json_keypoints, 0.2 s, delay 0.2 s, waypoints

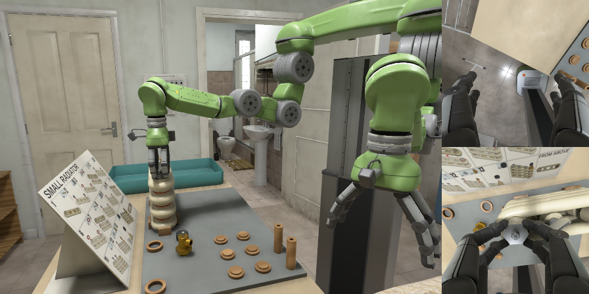R 571 -343 207, 0 0 -100, -55 -83 0, 21, tips 19 -18 146, 18 18 146, -18 20 146, -18 -18 146. L 461 252 210, 0 0 -100, 0 -100 0, 126, tips 18 74 147, 18 -74 147, -18 -74 147, -18 74 147. Base. Camera 925 391 458, -62 -75 -21, -77 64 -2
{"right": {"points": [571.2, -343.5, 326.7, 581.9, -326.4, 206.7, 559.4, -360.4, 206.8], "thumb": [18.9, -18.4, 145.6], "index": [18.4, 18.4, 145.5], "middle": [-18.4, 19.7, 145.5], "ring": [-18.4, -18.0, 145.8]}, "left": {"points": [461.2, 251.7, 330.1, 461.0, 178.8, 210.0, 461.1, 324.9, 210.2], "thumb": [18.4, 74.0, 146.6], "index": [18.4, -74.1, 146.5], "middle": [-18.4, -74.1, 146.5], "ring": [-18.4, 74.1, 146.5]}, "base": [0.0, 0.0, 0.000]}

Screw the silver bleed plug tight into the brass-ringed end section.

{"right": {"points": [571.0, -343.6, 326.2, 581.8, -337.4, 206.2, 559.2, -348.9, 206.3], "thumb": [17.9, -8.3, 141.5], "index": [18.4, 2.4, 139.5], "middle": [-18.4, 2.6, 139.5], "ring": [-18.4, -1.0, 139.8]}, "left": {"points": [460.9, 252.0, 330.2, 460.8, 179.0, 210.1, 461.0, 325.1, 210.2]}, "base": [0.7, 0.2, 0.000]}
